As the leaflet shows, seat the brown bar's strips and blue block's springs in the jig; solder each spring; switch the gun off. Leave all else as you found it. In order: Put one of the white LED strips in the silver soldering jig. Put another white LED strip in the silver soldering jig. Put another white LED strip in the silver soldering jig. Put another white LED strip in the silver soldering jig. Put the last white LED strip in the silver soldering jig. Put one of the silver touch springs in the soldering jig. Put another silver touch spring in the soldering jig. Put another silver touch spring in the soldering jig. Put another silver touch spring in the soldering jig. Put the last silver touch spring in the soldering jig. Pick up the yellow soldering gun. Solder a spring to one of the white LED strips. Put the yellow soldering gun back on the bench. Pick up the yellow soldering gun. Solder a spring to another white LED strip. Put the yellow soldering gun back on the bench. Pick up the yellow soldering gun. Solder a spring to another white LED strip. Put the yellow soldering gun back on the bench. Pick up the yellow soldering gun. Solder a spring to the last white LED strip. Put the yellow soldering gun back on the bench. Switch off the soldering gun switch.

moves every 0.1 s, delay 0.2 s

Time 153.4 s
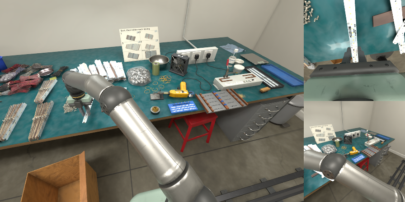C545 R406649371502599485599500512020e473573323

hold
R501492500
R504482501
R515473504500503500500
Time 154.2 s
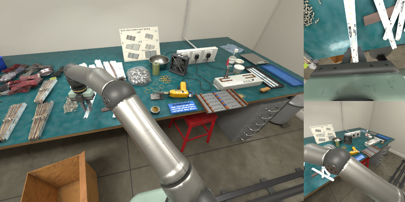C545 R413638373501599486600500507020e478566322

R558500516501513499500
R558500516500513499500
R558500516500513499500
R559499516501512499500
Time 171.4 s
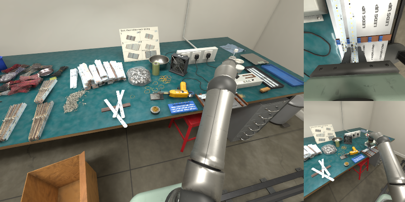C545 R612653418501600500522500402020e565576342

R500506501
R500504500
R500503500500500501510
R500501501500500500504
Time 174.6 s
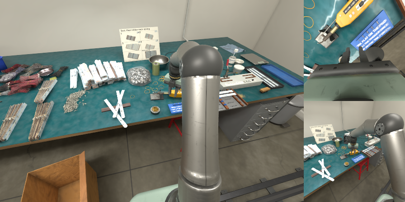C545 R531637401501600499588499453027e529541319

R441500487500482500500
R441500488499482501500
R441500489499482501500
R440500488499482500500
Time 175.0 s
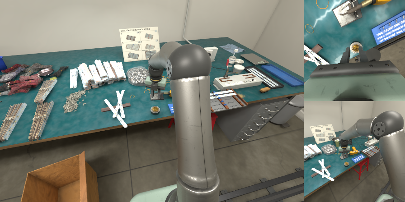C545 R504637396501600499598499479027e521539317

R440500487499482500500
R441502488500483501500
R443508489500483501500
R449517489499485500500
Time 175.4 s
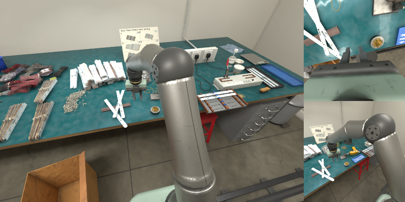C545 R477637390501600497600499507027e512542317

R465525493500490501500
R483528496500495501500
R495524499500498500500
R499517500
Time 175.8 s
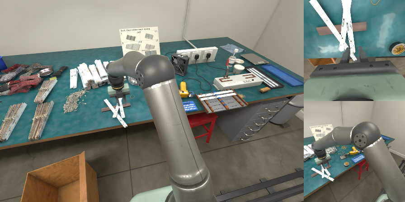C545 R456644386501600497596500529027e503547321

R501507500
R500502500
R500500500
hold
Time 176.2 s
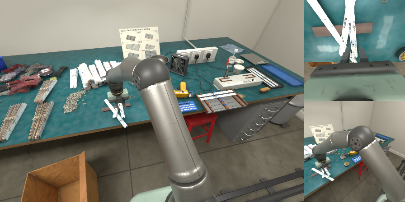C545 R454651386501600497595500531027e501550323

hold
hold
hold
R499505500
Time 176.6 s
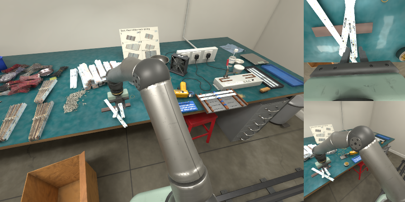C545 R454651386501600497595500530027e501550323

R499510500
R499513500500500501500
R500514499
R500511499
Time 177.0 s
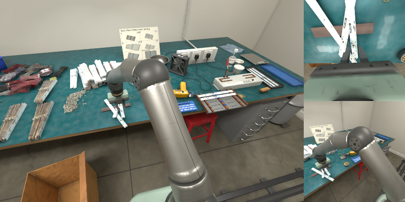C545 R454654386501600497595500530027e500551323

R500507500
R500504500
hold
hold
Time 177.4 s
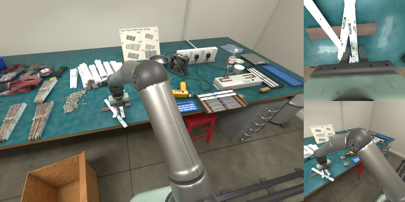C545 R454658385500600497595501530027e500553325

R500500500500500500473
hold
hold
hold
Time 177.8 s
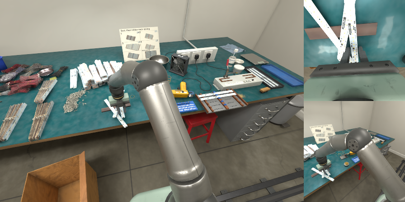C545 R454659385500600497595501530026e500553325

hold
hold
R500494500
R500488500
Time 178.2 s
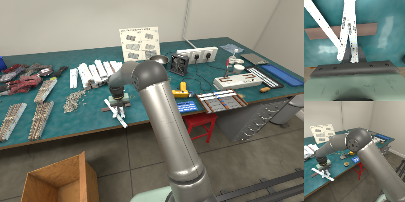C545 R454659385500600497595501530020e500553325

R500482500
R500480500
R500480500
R500485500
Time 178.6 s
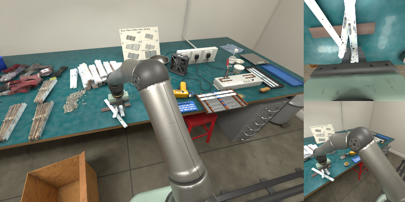C545 R454654385500600497595501530020e501551323

R500492500
R500497500
hold
hold
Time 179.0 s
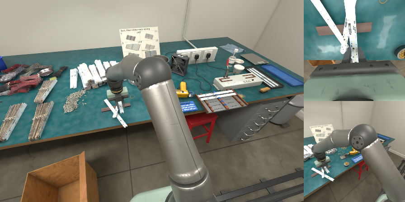C545 R454647385500600497595501530020e502549322

hold
hold
hold
hold
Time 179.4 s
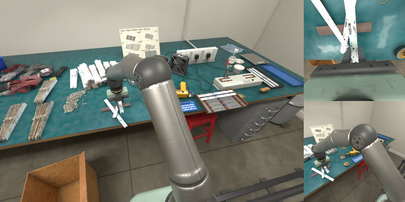C545 R454647385500600497595501530020e502549321

hold
R501492500
R505483501500501500500
R518476503500506500500
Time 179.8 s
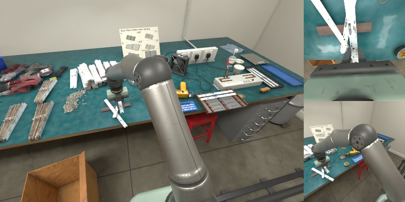C545 R454647385500600497595501530020e502549321

R533476505500511499500
R548484507500516499500
R558495509500519500500
R562499510501520500500
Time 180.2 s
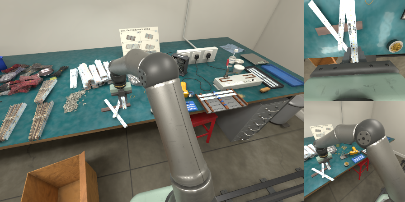C545 R462638387500600497598500522020e506544318

R561499509501520499500
R561500509500520499500
R562500509500520499500
R561500509500520499500
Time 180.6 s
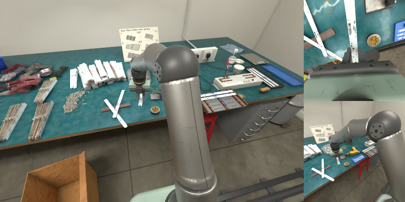C545 R488637390500600498600500492020e516539315

R560500509501520500500
R562500509501519500500
R562500509500519499500
R560500509500520499500
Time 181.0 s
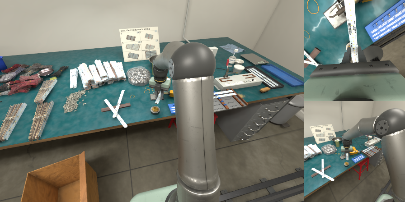C545 R516637394500600498592499461020e524538315

R560500509501520500500
R561500509501520500500
R562500510500520499500
R561500509500520499500
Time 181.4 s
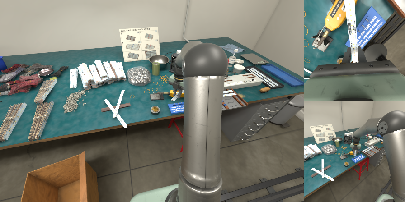C545 R543637398500600499576499435020e532539318

R561500509501520500500
R561500509501520500500
R560503509500519500500
R556512509500518499500
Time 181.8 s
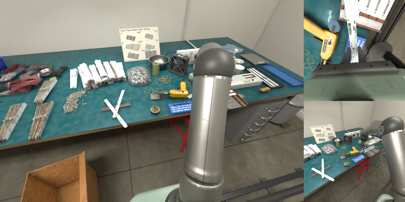C545 R571636403500600499552499415020e542545324

R549522507501516499500
R532529505501510500500
R515531502501505500500
R504526501
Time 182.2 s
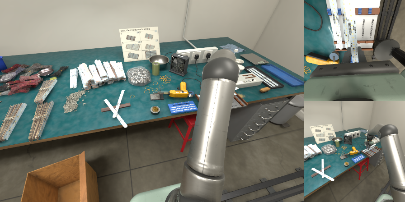C545 R596642406500600499526499404020e553555332

R501516500
R500508500
hold
hold
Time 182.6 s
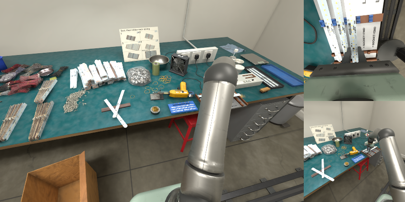C545 R600653407500600500522500402020e556560335

hold
hold
hold
hold
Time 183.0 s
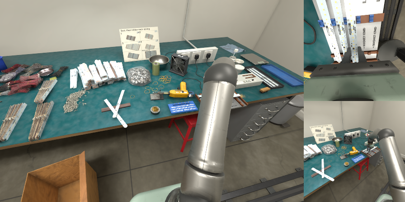C545 R600653407500600500522500402020e556561335

hold
hold
hold
R500504500
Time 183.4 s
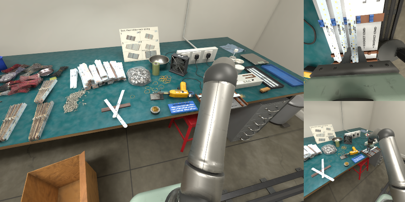C545 R600653407500600500522500402020e556561335

R500508500
R500509500
R500507500
R500504500
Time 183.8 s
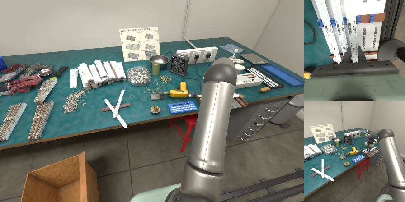C545 R600655407500600500522500402020e556561336

R499503500499500500510
R499503500499500500504
hold
hold
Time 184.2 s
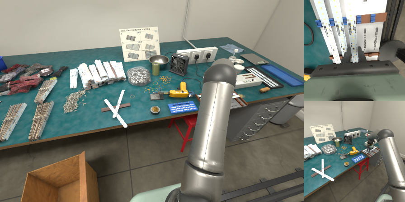C545 R600656406501600499522499402027e556562336

hold
hold
hold
hold
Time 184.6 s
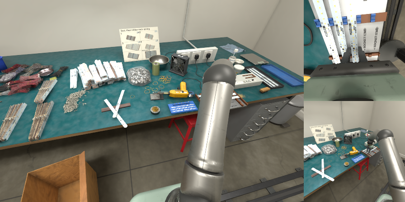C545 R600657407501600499522499402023e556562337

R500494501
R500487501
R500477500
R497470500
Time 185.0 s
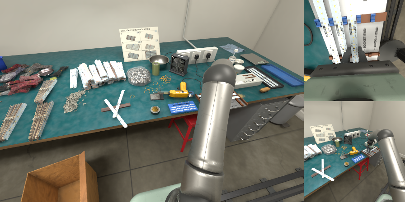C545 R600656407500600499522499402023e556562336

R484464501500497500500
R470464501500493501500
R455476502499489501500
R445491503499486500500
